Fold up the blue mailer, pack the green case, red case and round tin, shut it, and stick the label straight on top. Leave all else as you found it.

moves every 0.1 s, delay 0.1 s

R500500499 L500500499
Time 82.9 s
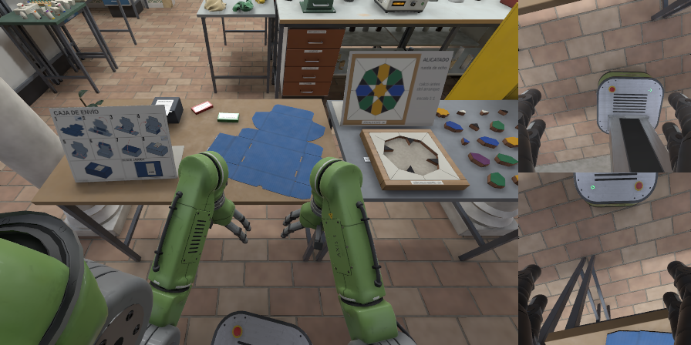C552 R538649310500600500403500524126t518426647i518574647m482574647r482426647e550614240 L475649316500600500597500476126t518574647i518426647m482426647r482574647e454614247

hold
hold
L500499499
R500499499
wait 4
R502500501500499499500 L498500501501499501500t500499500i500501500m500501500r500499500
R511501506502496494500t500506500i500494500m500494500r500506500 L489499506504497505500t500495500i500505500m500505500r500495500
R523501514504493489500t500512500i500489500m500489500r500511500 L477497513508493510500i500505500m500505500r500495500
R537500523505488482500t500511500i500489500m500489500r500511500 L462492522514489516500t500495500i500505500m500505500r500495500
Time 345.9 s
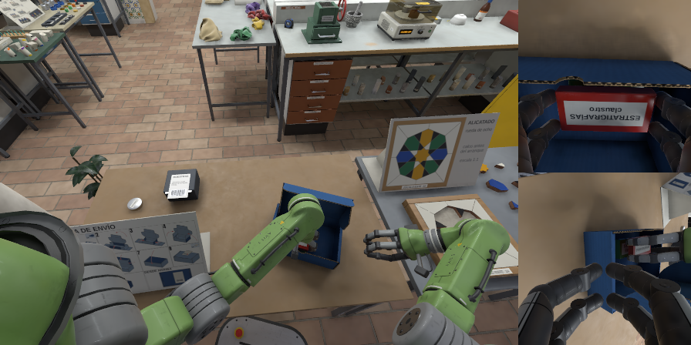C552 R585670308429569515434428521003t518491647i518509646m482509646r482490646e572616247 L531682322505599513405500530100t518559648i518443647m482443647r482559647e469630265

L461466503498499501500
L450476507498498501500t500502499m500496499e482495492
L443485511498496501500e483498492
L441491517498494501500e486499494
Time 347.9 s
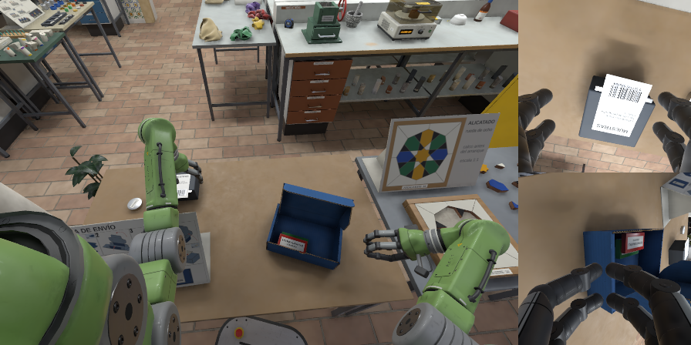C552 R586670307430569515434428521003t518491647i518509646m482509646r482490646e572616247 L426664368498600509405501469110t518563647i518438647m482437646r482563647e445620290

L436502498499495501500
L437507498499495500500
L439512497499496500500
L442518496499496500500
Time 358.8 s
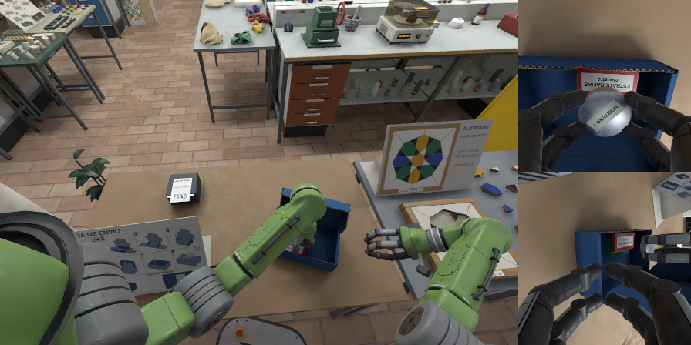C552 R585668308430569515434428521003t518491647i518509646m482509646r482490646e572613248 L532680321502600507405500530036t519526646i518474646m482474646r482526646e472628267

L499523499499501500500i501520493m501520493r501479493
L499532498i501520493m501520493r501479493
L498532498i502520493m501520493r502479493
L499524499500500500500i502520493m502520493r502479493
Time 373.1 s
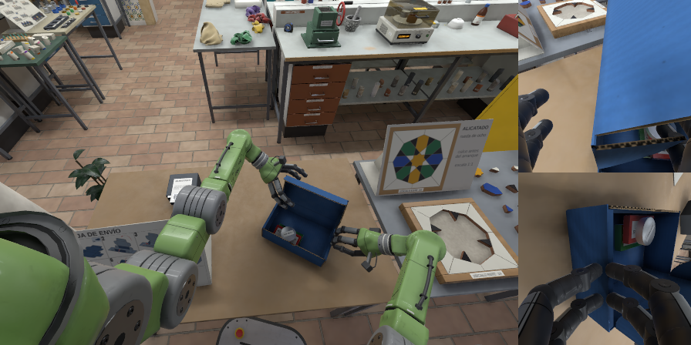C552 R569688320438570535438429534002t518491647i518509647m482509647r482490646e560627240 L533667359575556464455503411116t519567647i518434647m482434647r482566647e469611309

Ri500497499m500500499 L493499501
L490499501
L485499503
L480500506r500501500
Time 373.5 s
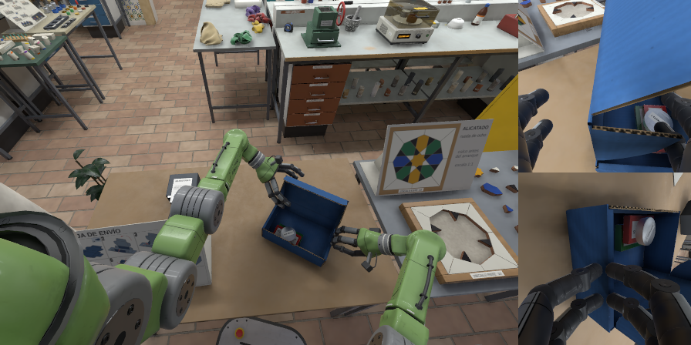C552 R569688320438570535439429534003t518491647i518509646m482509646r482490646e560626240 L530667360575556464455503411116t519567647i518434647m482434647r482565647e468611309

L475500509
Rm500500501 L471500510
L473498509501500503500
Re500500500 L480494507504500508500e495499498
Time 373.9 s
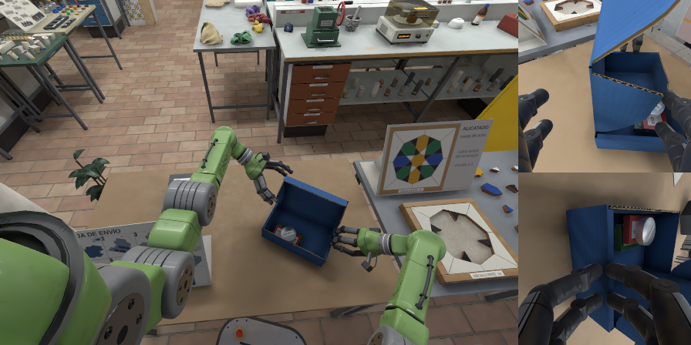C552 R569688320438571535438429534002t518491647i518509646m482509647r482490646e560626240 L518666364574557465455503411116t519567646i518434647m482434647r482566647e463608313

Ri500497500 L484491504506501513500
L485489503508501516500
L486488503509501518500
L490489501509501519500
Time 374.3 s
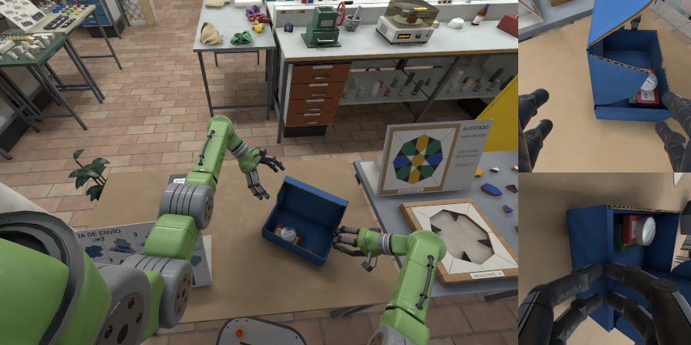C552 R569688320438570535438429534002t518491647i518509647m482510647r482490646e560626240 L511663367559575472454503411116t519567646i518434647m482434647r482566647e463608308

L495490498509501519500
L499490496509501520500
L501490496509500520500
Rm500500499 L502491496509500519500
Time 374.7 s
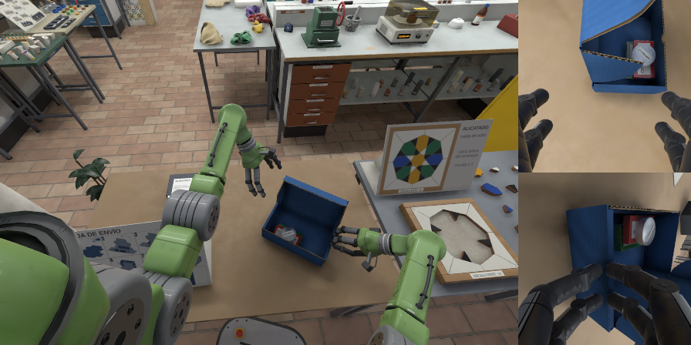C552 R569688320438571535438429534002t518491647i518509647m482509647r482490646e560626240 L509660366539590481452502412116t519567646i518434647m482434647r482566647e467607304

L501491495509501519500
Ri500498499 L501491495509501519500
L501492496508501518500
L501494496507500515500
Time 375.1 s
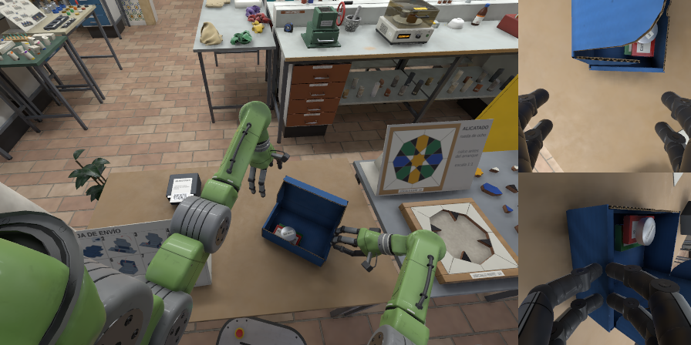C552 R569688320438570535438429534003t518491647i518509646m482509646r482490646e560626240 L509656365512599494452501413116t519567646i518434647m482434647r482566647e472606298

L500496497505500510500
Ri500497500m500500501 L500498498502500505500
hold
hold
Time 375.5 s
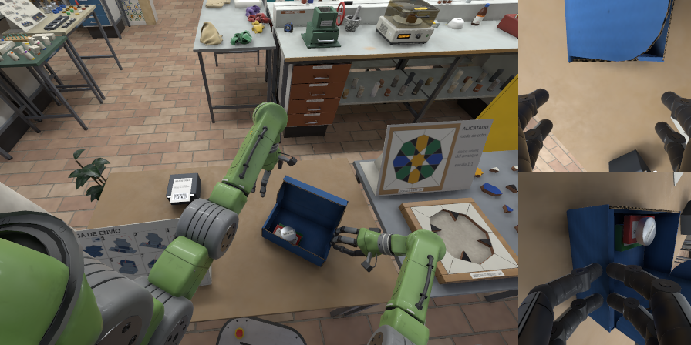C552 R569688320438571535438429534003t518491647i518510647m482510647r482490646e560626240 L509655365500600500452500413116t519567646i518434647m482434647r482566647e476605296

hold
hold
R497504499m500499500 L507503489
R497505499 L516506478
L527506473
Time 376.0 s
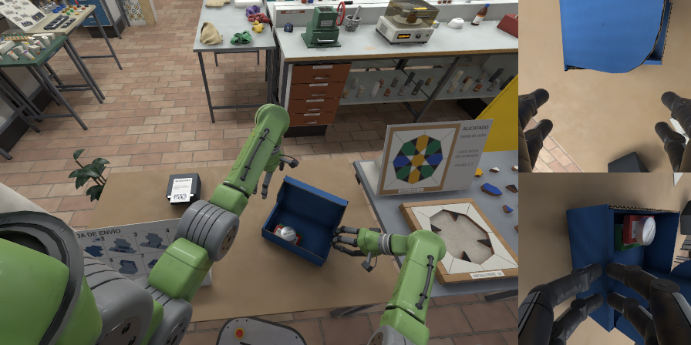C552 R569688320438570535438429534003t518491647i518510647m482510647r482490646e560626240 L512656360500600500451500413116t519567646i518434647m482434647r482566647e477607293

L536504475
L541503475
L542503475
Rm500498499 L540502475
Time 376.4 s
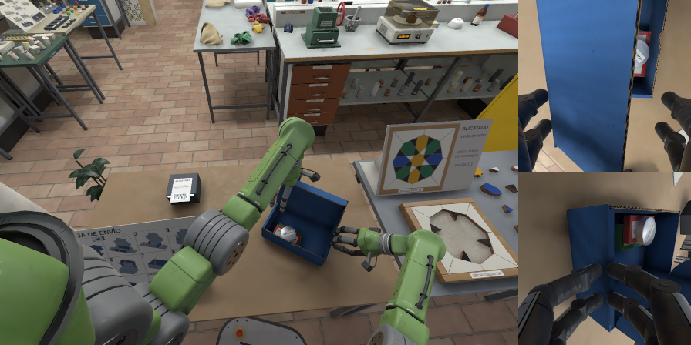C552 R569688321438570535439429534003t518491647i518510647m482510647r482490646e560626241 L526658351499600500451500413116t519567646i518434647m482434647r482566647e481607290

L536501475
L525500475
Ri500496499 L513500476
Rm500497499 L501500478
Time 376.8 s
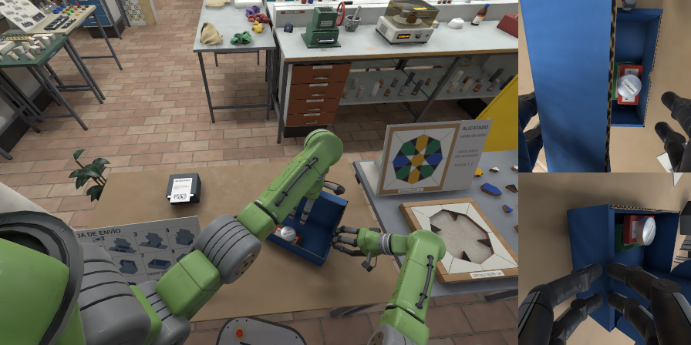C552 R569688321438570535439429534004t518491647i518510647m482511647r482490646e560626241 L540658339500600500452500413117t519567646i518434647m482434647r482566647e486606284

L494501478
L490504478
Ri500495499m500497499 L489506479m500501500
Rm500496499 L489507481
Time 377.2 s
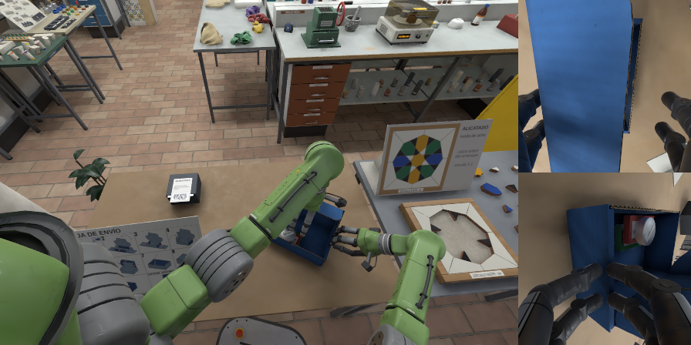C552 R569688321438570535439429534003t518491647i518510647m482510647r482490646e560626241 L537660330500600501452501413118t519567646i518432646m482432646r482566647e481608277

L490507484
L493505490i500503501m500503501
L497502496m500504501
Rm500496498 Li500504501
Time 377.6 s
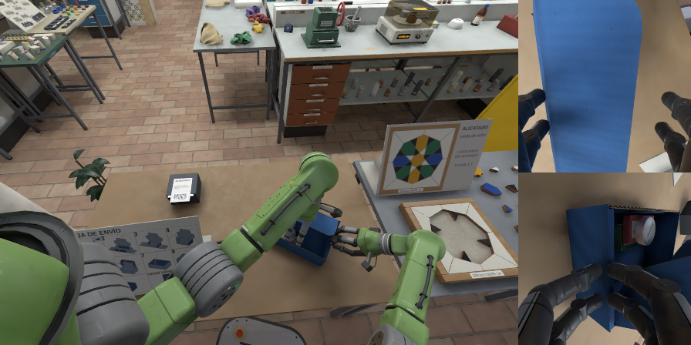C552 R569688321438570535439429534003t518491647i518510647m482510647r482490646e560626241 L534662326500600500451500413119t519567646i518432646m482432646r482566647e478609274

Lm500505501
Ri500495499 L498501498i500505501
R498505498m500496498 L494506491
R498506498 L491511485m500505501
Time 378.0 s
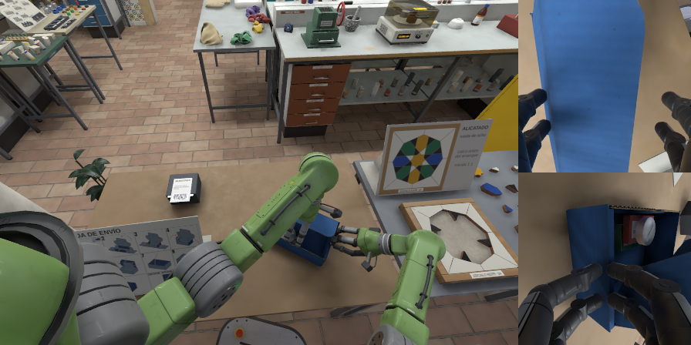C552 R569688321438570535439429534004t518491647i518510647m482510647r482490646e560626241 L534663324500600500451500413118t519567646i518433646m482433646r482566647e477610273

Ri500494499m500495499 L489514483
L491514485i500504502m500504502
L494510491
R497506499i500493498m500494498
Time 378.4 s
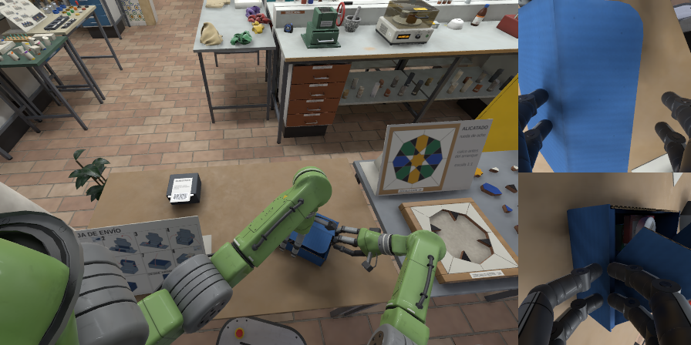C552 R569688321438570535439429534004t518491647i518511647m482510647r482490646e561626241 L531667319500600500451500413117t519567646i518434647m482434647r482566647e473612269

hold
hold
Ri500492498 L504500508492500504500t500494500i500499500m500499500r500495500e518494519
Rm500494498 L509501517485500508500t500489500i500498499m500498499r500490499e535487539
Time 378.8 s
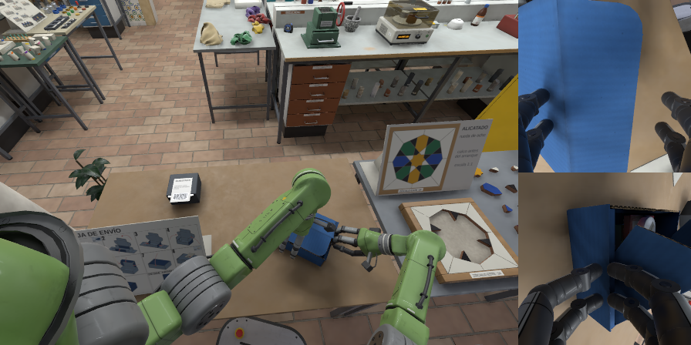C552 R569688321438570535439429534003t518491647i518510647m482510647r482490646e561627242 L531668320498600496451496413114t519565647i518435647m482435647r482565647e476612271

L513504525482500510500t500489500r500489500e542480549
L514509526483500509500t500492500r500489500e541479551
Re498502499 L510507519489500506500t500498500i500501500m500501500r500499500e527488535
Rm500494498 L502507507498500501500t500498501i500516504m500516504r500488501
